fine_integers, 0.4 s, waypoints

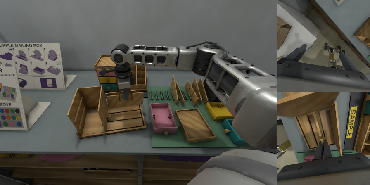R 493 -184 968, 0 0 -100, 94 -35 0, 4. L 401 339 1158, 0 0 -100, 0 -100 0, 110. Base. Head -30 41. Camera 113 -41 1343, 65 -37 -66, -49 -87 0
49268,-18429,96761,25793,17915,-80,418,40105,33948,115795,-31411,-19,1,11000,0,0,0,-5166,7180

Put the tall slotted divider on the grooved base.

49566,-17558,94245,25771,17969,71,13,40093,33942,115803,-31416,-20,2,11000,2,2,-2,-5166,7181
